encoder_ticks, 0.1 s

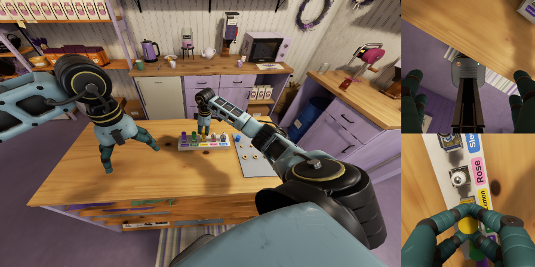R joints 44 41 -35 78 -127 100 61, 529 -331 103, 1 0 -100, -72 69 -1, 0, tips 19 -4 130, 19 7 131, -19 5 130, -19 -5 130. L joints 104 18 -86 96 -76 97 -10, 409 8 313, 0 0 -100, 0 -100 0, 112, tips 19 66 131, 19 -66 131, -19 -66 131, -19 66 131. Torso joints 834. Head -33 47. Camera 112 -36 637, 57 -37 -73, -54 -84 0
2543,2513,1653,2941,598,3187,2742,0,19,-4,130,19,7,131,-19,5,130,-19,-5,130,3229,2250,1069,3141,1183,3150,1930,112,19,66,131,19,-66,131,-19,-66,131,-19,66,131,834,1673,2583

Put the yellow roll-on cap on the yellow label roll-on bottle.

2517,2475,1719,2932,543,3219,3156,0,19,8,124,19,-12,121,-19,-12,121,-19,12,121,3229,2249,1069,3139,1183,3151,1929,112,19,66,131,19,-66,131,-19,-66,131,-19,66,131,833,1674,2583
